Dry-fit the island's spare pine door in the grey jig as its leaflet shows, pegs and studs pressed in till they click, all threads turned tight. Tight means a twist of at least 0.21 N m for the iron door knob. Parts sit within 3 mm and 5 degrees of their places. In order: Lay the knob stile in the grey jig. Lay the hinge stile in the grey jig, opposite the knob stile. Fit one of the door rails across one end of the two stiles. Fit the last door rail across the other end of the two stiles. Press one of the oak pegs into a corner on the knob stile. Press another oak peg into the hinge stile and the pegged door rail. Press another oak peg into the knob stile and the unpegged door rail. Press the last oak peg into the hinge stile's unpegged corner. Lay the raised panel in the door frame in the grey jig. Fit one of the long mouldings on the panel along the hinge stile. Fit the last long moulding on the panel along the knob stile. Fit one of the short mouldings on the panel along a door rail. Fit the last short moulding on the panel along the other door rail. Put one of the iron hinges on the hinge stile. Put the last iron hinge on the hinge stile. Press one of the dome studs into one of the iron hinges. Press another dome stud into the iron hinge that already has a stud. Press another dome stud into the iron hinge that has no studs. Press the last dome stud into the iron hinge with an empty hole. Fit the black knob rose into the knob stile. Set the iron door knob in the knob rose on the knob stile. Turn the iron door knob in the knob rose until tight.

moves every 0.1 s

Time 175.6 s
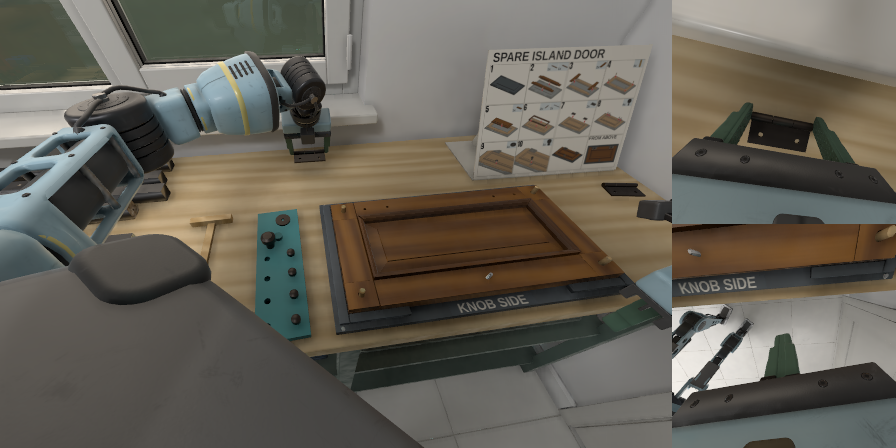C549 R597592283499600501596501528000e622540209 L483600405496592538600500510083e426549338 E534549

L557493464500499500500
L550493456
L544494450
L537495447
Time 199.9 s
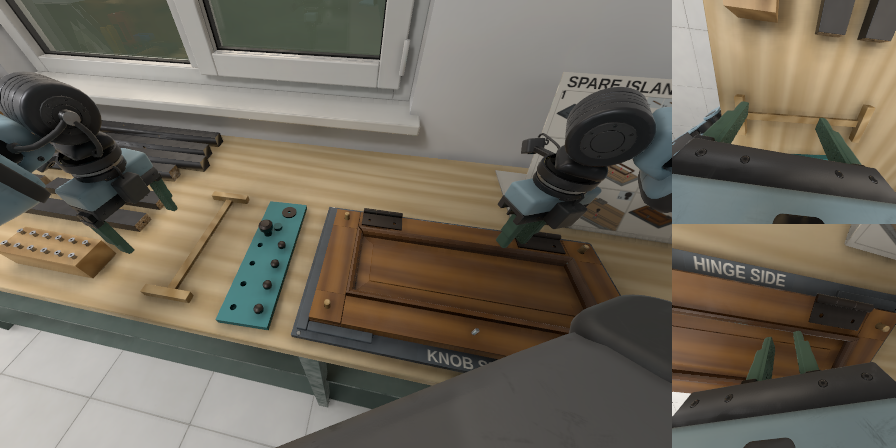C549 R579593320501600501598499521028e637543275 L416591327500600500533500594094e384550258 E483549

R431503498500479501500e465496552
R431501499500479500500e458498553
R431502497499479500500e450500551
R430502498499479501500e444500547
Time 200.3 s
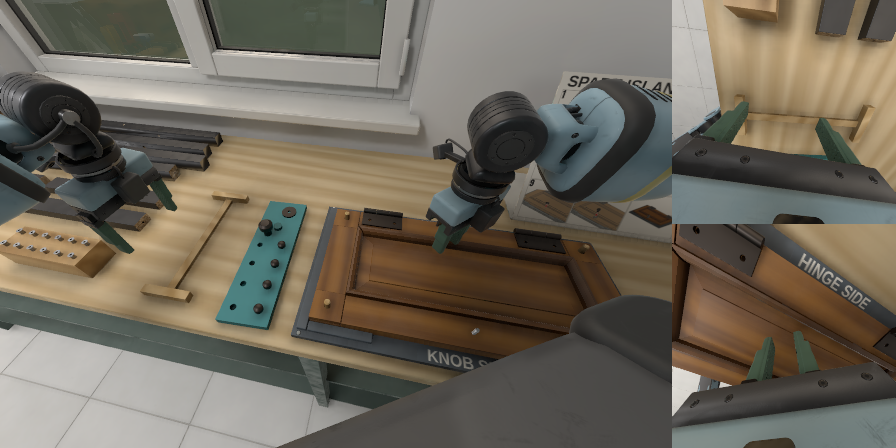C549 R549594319501600501586499551028e619542298 L416591327500600500533500595094e384550258 E483549

R431502498500479501500e440500541
R431503497500479501500e438500535
R430502497500479501500e435500529
R430503498500479501500e432501523
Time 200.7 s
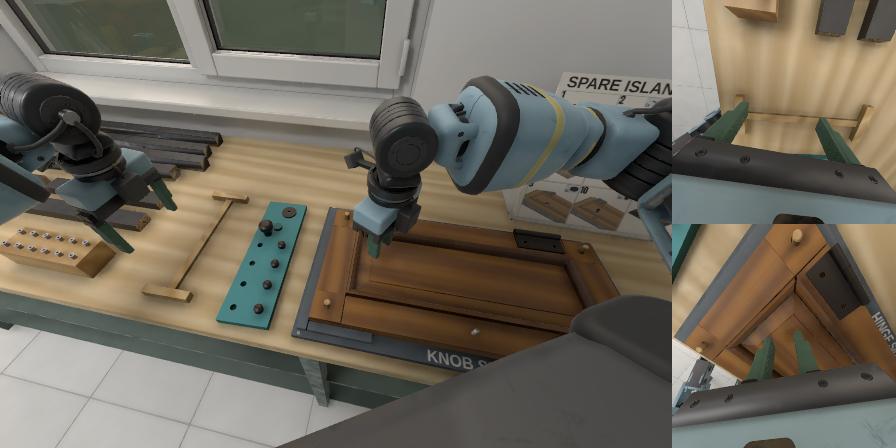C549 R515596318500600500563500578028e592542314 L416591327500600500533499594094e384550258 E483549

R431503498500479501500e433501516
R433503498500480501500e435501510
R436503498501480501500
R445505498501483501500
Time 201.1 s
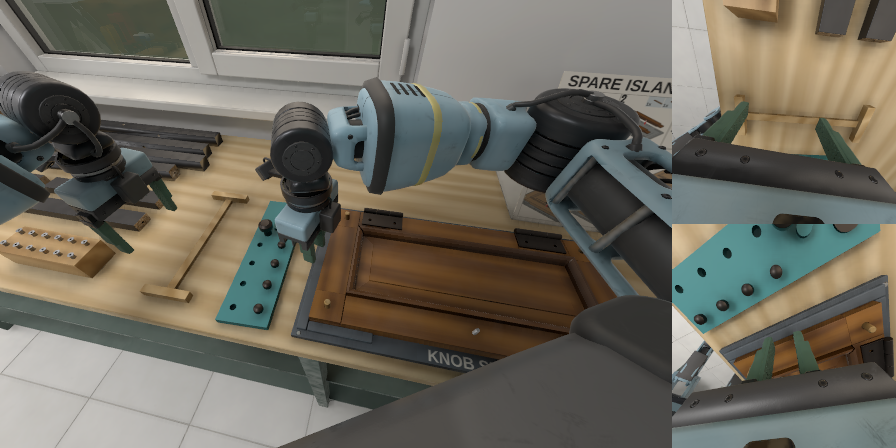C549 R487597317500600500536500593028e564542319 L416590327500600500533500595094e384550258 E483549

R454505499500486501500
R466508500500490501500
R477509500500493501500
R489506501
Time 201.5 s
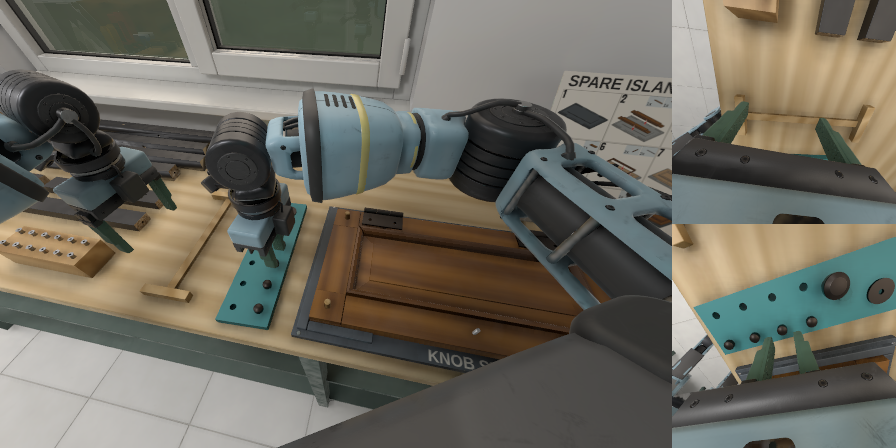C549 R471600316500600500521501598028e549544318 L416590327500600500533499594094e384549258 E483549

R497502501501499500500
hold
hold
hold
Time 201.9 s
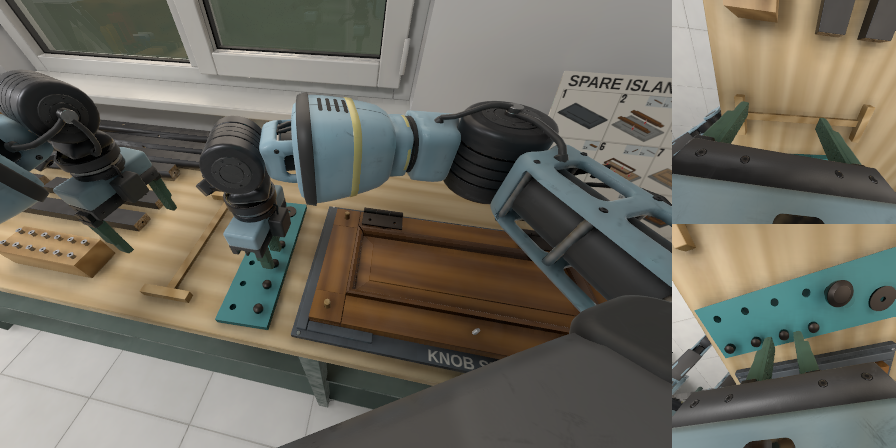C549 R470600317500600500520500598028e548544317 L416590327500600501533499594094e384549258 E483549

R500506501500500501500
R501512501
R501513500500500501500e503504500
R500509500
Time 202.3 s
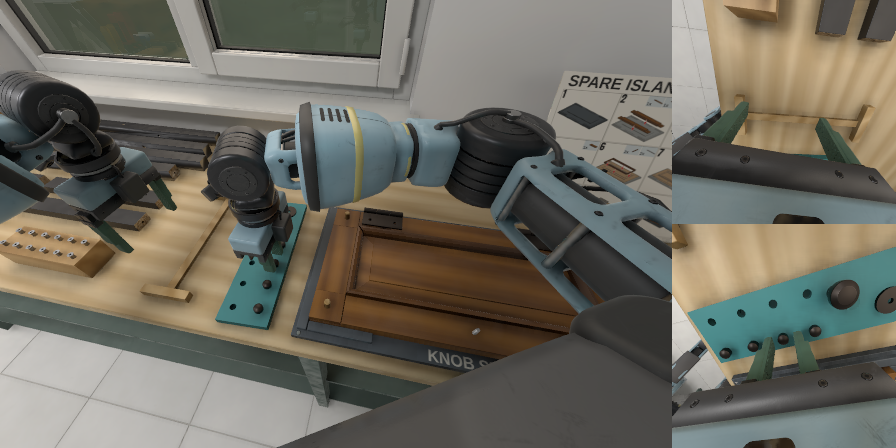C549 R470603317499600500520500598028e548546317 L416590327500600500533499594094e384549258 E483549

R500505500
hold
hold
R500499500500500500472
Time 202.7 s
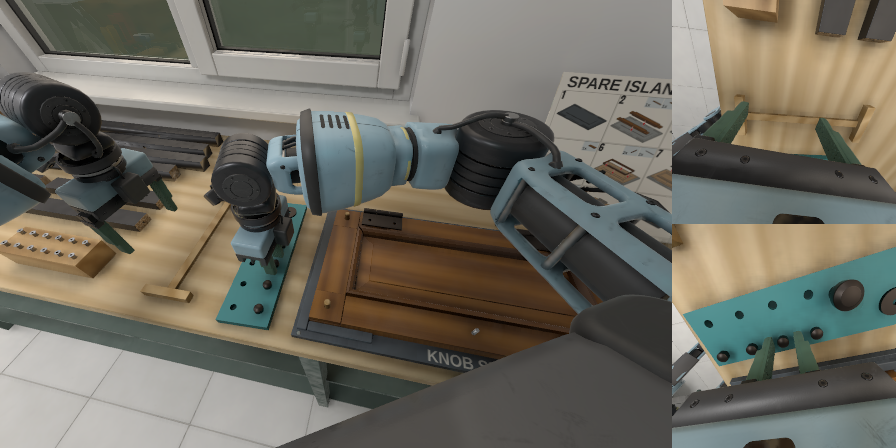C549 R470606317498600501520500598028e549547318 L416591327500600500533500595094e384550258 E483549

hold
hold
hold
hold
hold
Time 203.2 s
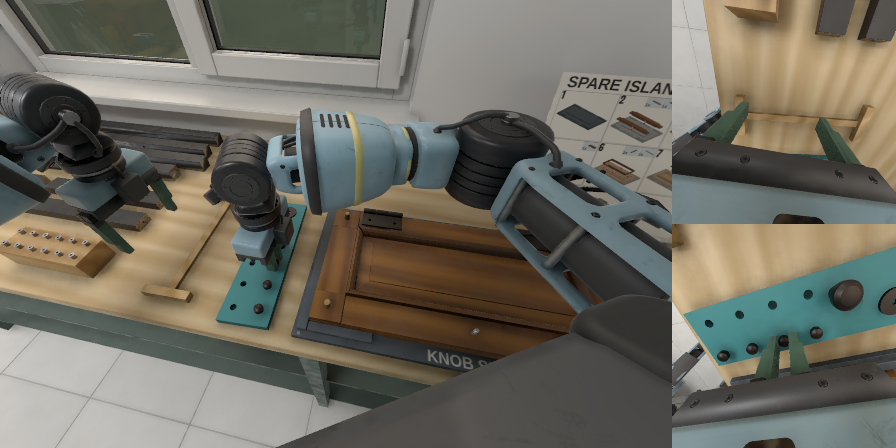C549 R470606317498600501520500598015e549547318 L416591327500600500533499594094e384550258 E483549

R501488501500501500500
R504476502500503500500
R513471507500512500500
R524475512500522500500
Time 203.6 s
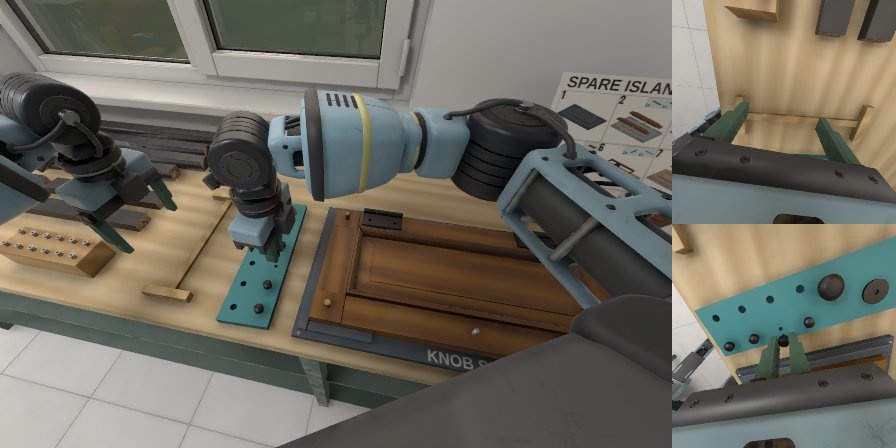C549 R471599318498600501523500597015e551543318 L416591327500600501533499594094e384550258 E483549

R534481518500532500500e533489504
R541487522499539500500e541490502
R545493523499543500500
R545496523500543500500
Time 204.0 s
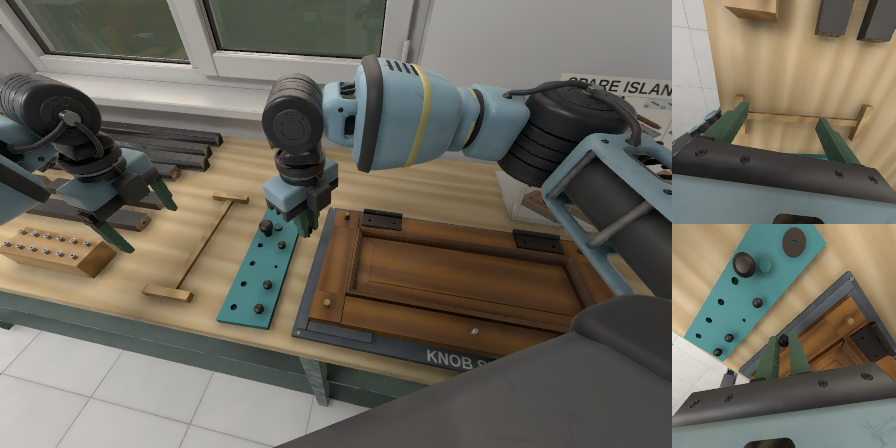C549 R489592327498600501573501568015e567540319 L416591328500600501533499594094e384550258 E483549

R546502524500544500500
R546500524500544500500
R544503522499541500500e537500493
R538505520499537500500
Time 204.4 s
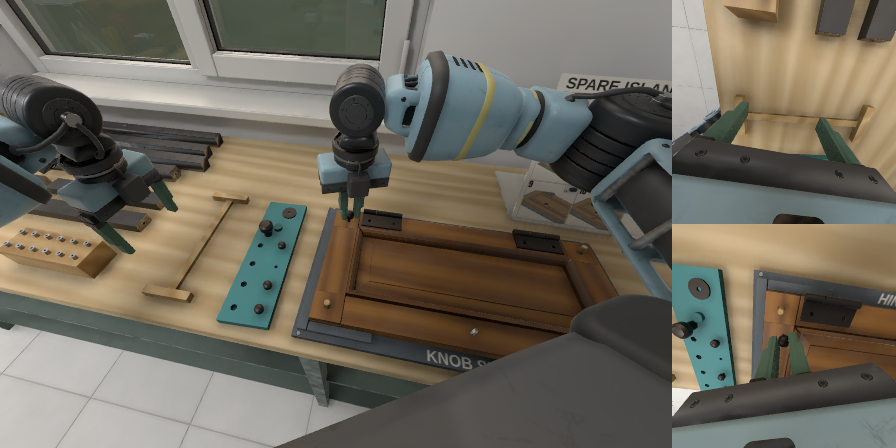C549 R509592337498600501599501511015e584541316 L416591327500600501533499594094e384550258 E483549

R528508515500528500500
R518509510500518500500
R509508505500509499500
R503503502
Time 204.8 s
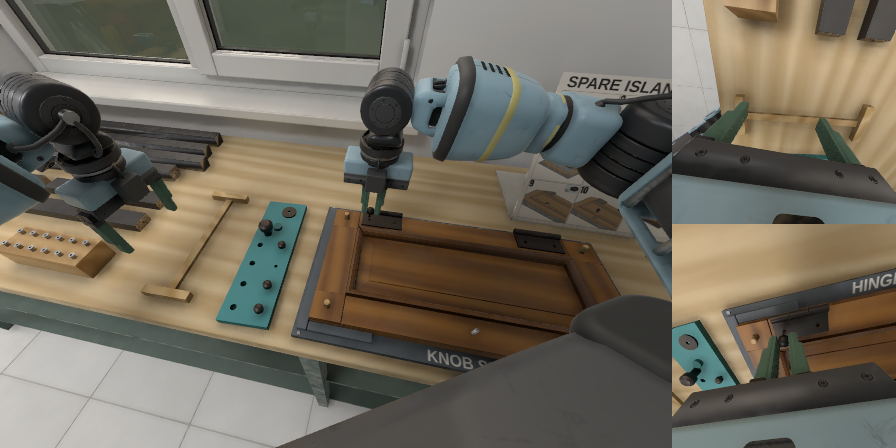C549 R518595342499600501598501480015e591542314 L416591327500600501533499594094e384550258 E483549

hold
hold
hold
R500502499500500501500
R501505499500500502500
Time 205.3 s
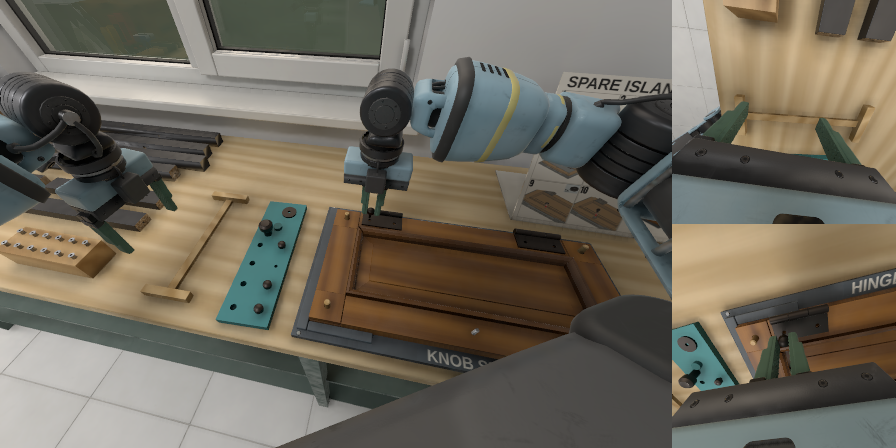C549 R518596341499600501598501480015e591542314 L416591327500600500533499595094e384550258 E483549

R501507500
R500507500
R499507500
R500507500
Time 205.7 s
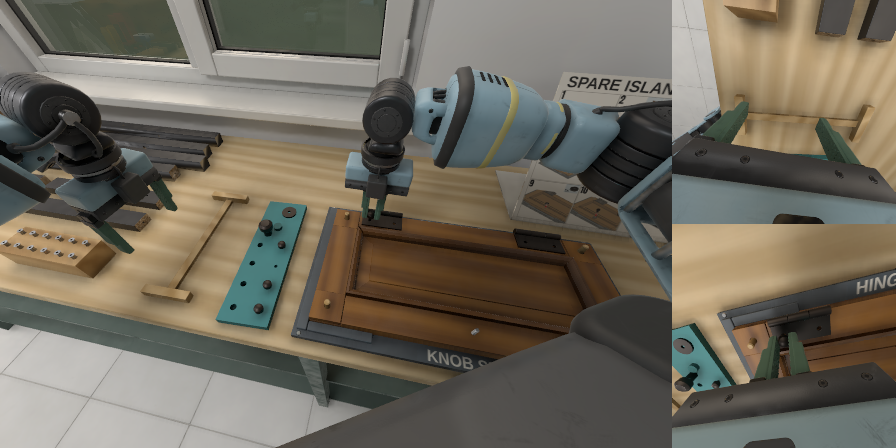C549 R518598341498600501598503480015e592544314 L416591327500600500533499594094e384550258 E483549

R500505500
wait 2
R500502500500500500500
R500499500
R500499500500499501500
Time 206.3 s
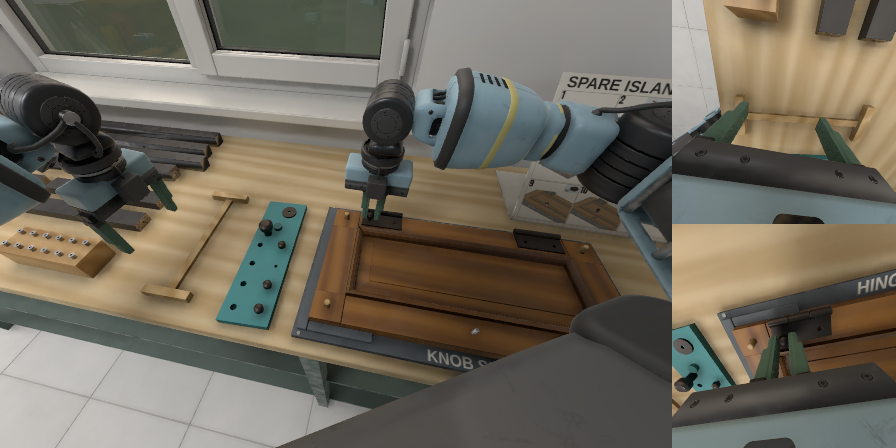C549 R518599341497600501598503480014e592544314 L416591327500600500533500594094e384550258 E483549

hold
R500500499500500500500
hold
hold
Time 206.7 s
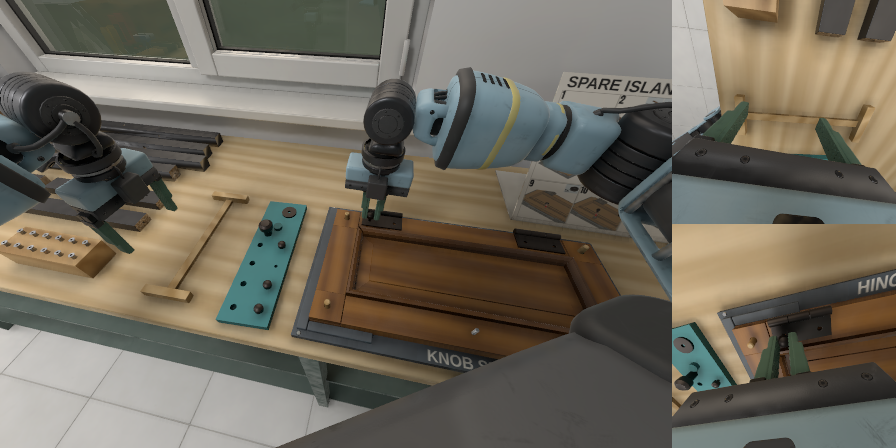C549 R518598341497600502598503481014e592544314 L416591327500600500533499594094e384550258 E483549

hold
R500501500
R500503500
R500504500
R500504500
hold
R500505500
R500504499
hold
R499504500
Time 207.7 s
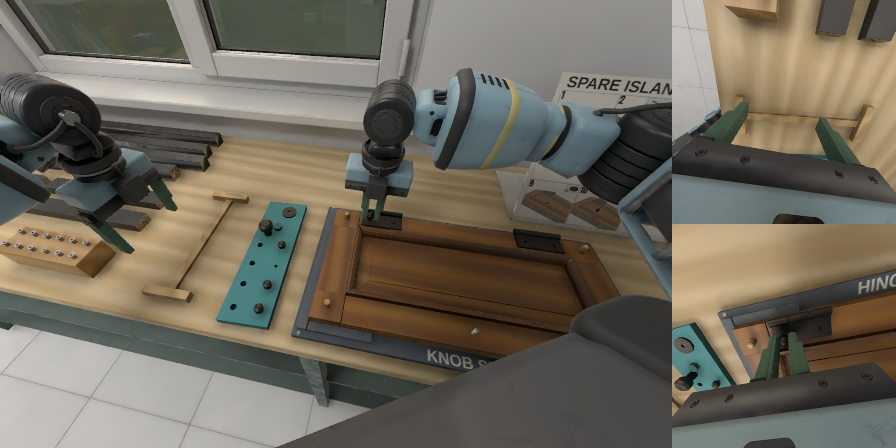C549 R518599341497600502598504481014e592544314 L416591327500600501533499594094e384550258 E483549

R499504501
R500504501
R501504501
R501504500
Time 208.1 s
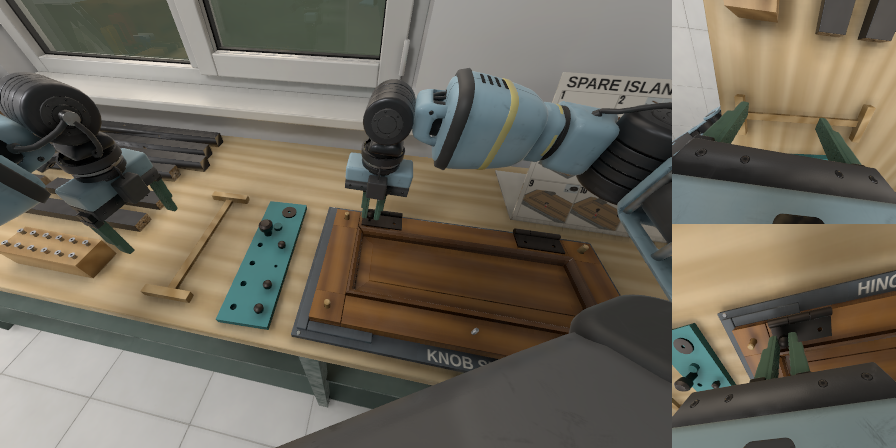C549 R518599342497600502598503481014e592544314 L416591327500600501533499595094e384550258 E483549

R500503499
R499501499
R499502500
R499504500
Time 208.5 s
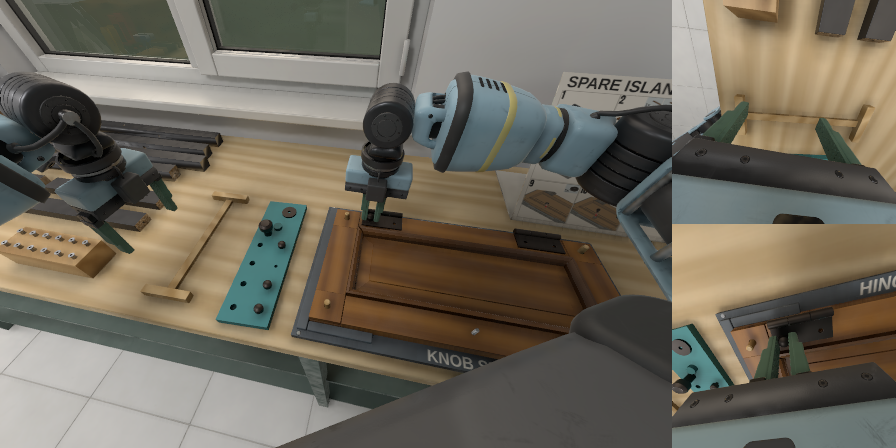C549 R518600341497600502598503481015e592545314 L416591327500600501533499594094e384550258 E483549

R500505500
R500506500
R500506500
R500507500
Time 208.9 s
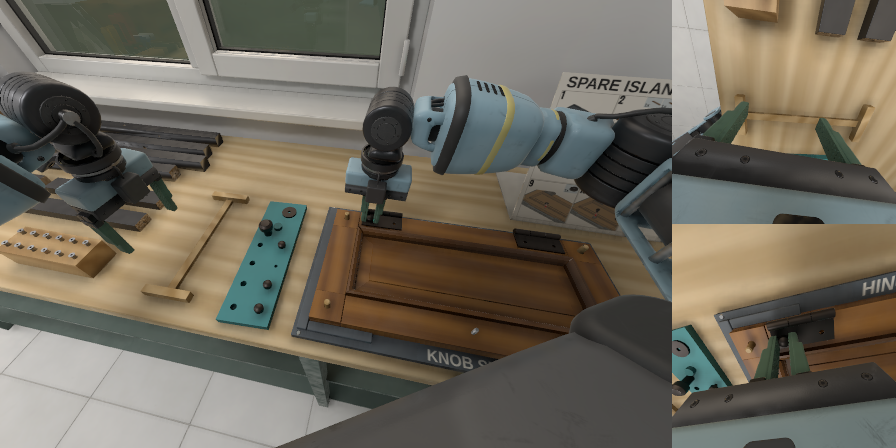C549 R518601342497600502598504481015e592546314 L416591327500600501533499594094e384550258 E483549

R500508500
hold
R500506499
R501505500
R501505500499500499500
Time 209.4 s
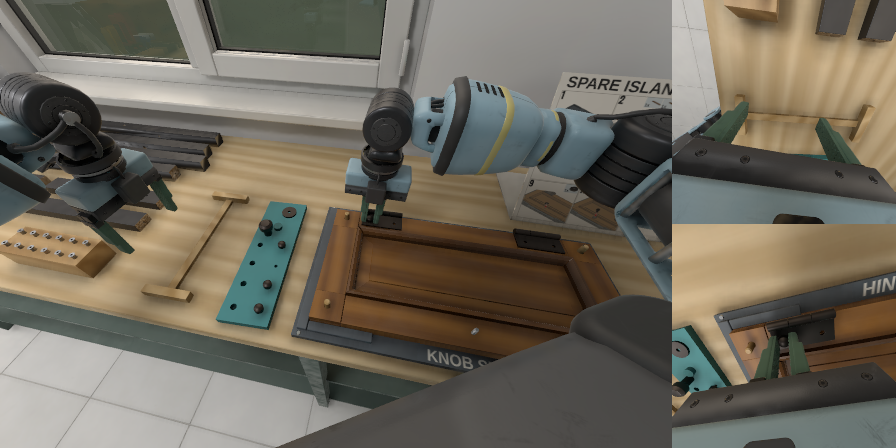C549 R518601342497600502598504481015e592546314 L416591327500600501533499595094e384550258 E483549

R500500500500500500500
hold
hold
hold
hold
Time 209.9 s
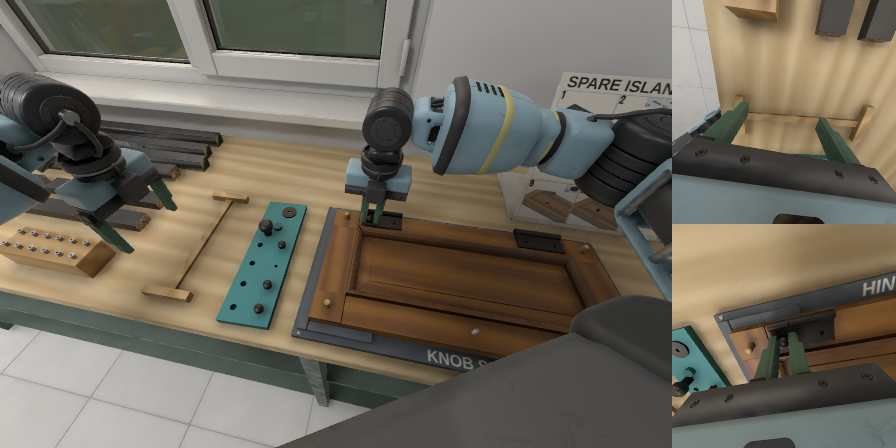C549 R518601341497600502598503481015e592546314 L416591327500600501533499594094e384550258 E483549

hold
R500501500500500500510
hold
hold
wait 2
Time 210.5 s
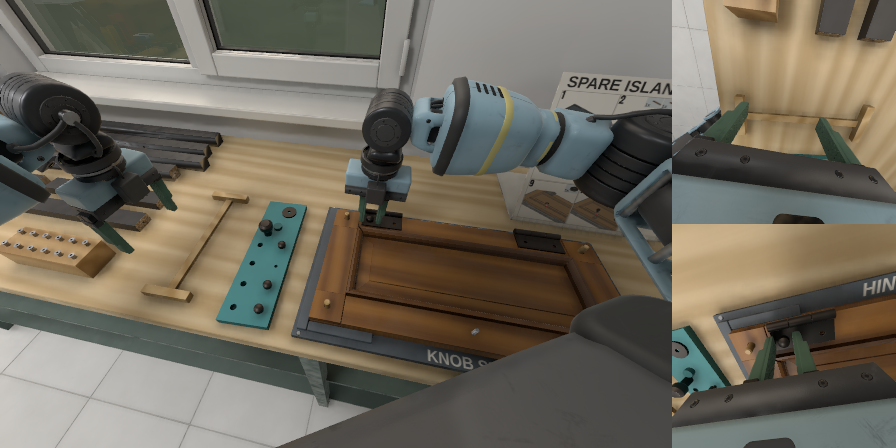C549 R518602341497600502598503481025e592546314 L416591327500600501533499594094e384550258 E483549

hold
R496489499
R489479497500500500504
R473479492
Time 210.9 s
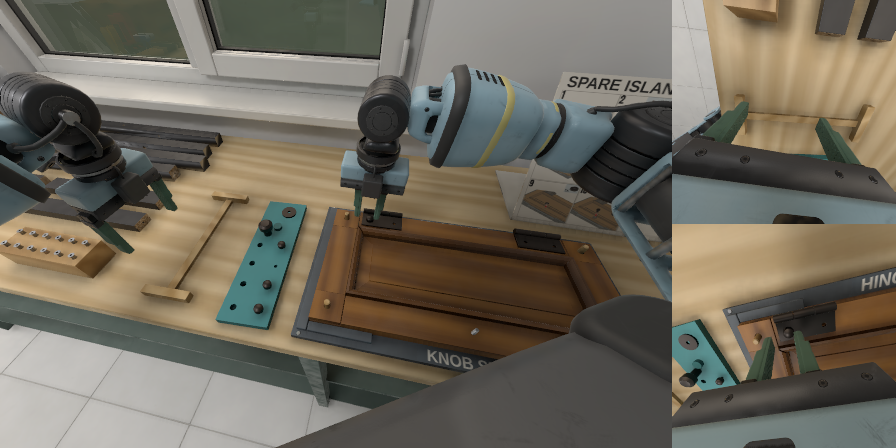C549 R516597341497600502598503481029e590544315 L416591327500600500533500594094e384550258 E483549

R458488487
R446495484499500499500e452495510
R442499483e445496508
R444502483e447498504
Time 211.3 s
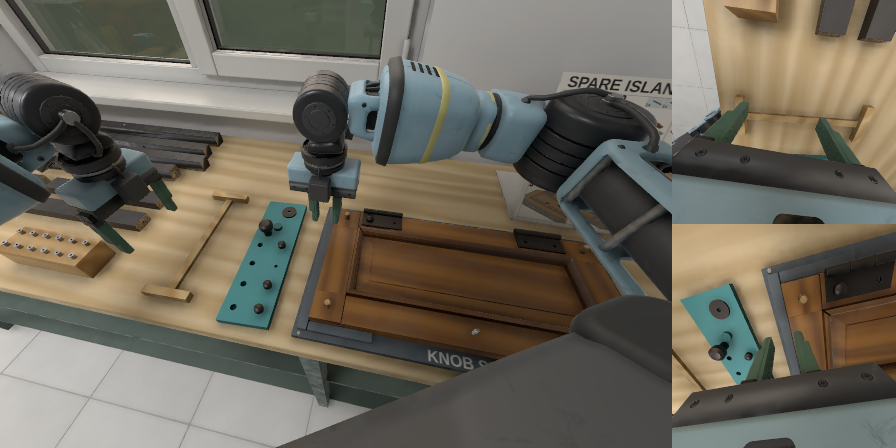C549 R492594334498600501598502481029e572542319 L416591327500600500533500595094e384550258 E483549

R448504484500500500500
R456505487500500500500
R464508489
R476512493500500500500
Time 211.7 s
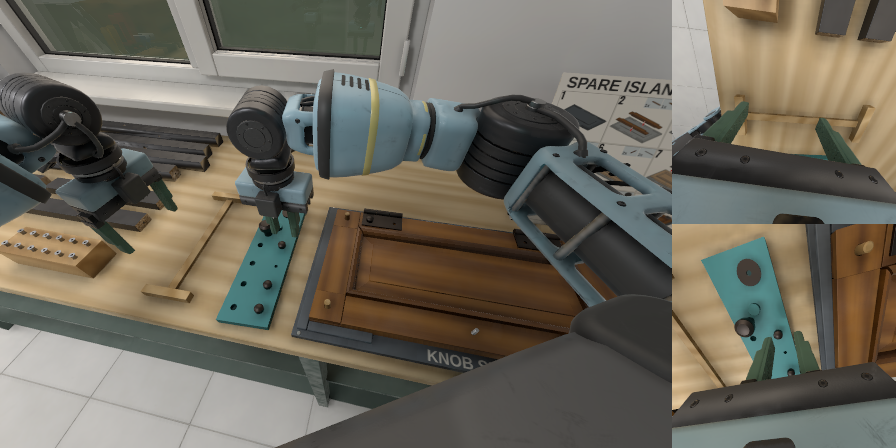C549 R474597329499600500598501481029e553543318 L416591327500600500533500595094e384550258 E483549

R488514497
R496510499
hold
hold
hold
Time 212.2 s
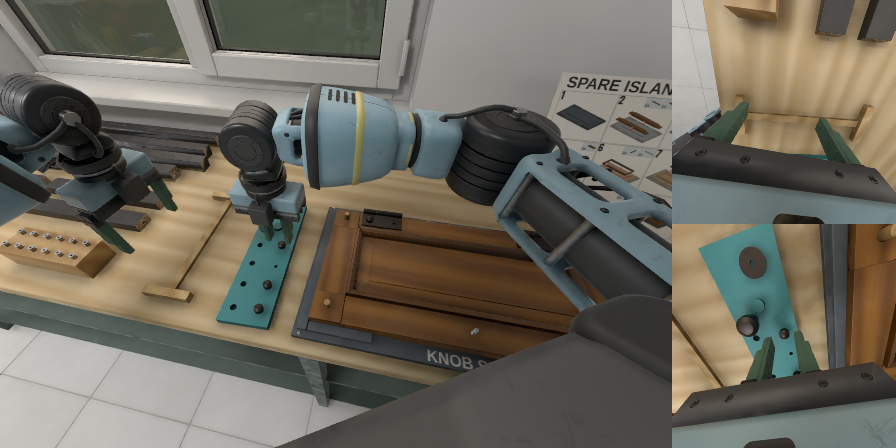C549 R472600328499600500598501481029e549546318 L416591327500600501533499594094e384550258 E483549

hold
R500506501
R500512501
R500514500
R500511500
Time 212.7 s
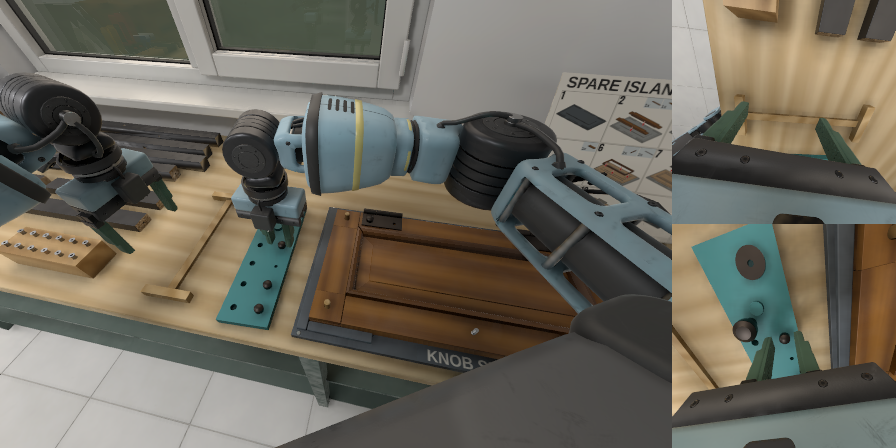C549 R472604328499600500598502481029e549548318 L416591327500600500533499594094e384550258 E483549

R500506500
R500502500
hold
R500500500500500500471
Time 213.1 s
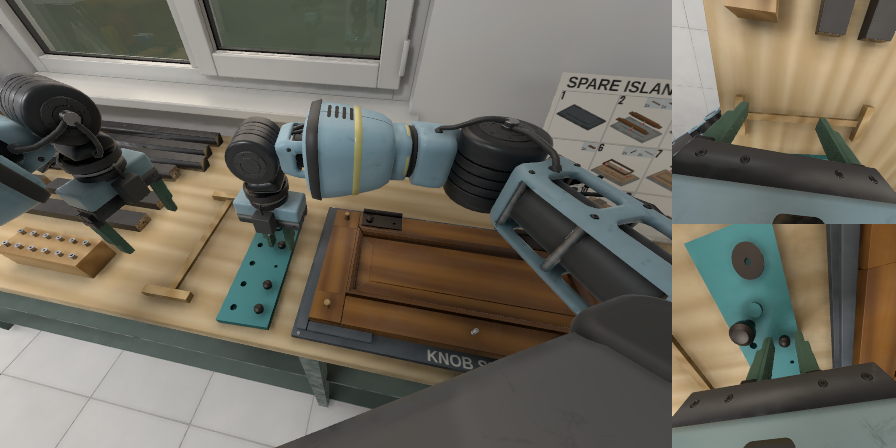C549 R472606328499600500598502481029e549549318 L416591327500600500533499595094e384550258 E483549

hold
hold
hold
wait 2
R500489500e499491501
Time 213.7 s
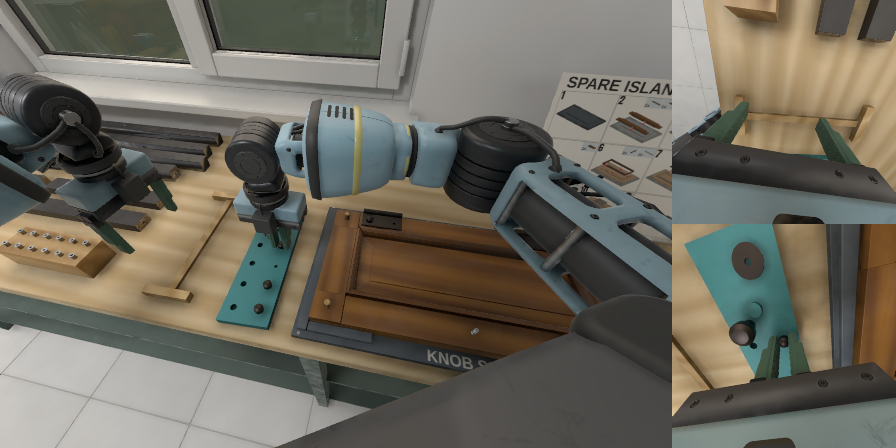C549 R472606328499600500598501481014e549549318 L416591327500600500533499595094e384550258 E483549

R501477500e501485501
R503466500e502481501
R508461501e508479501
R526465505
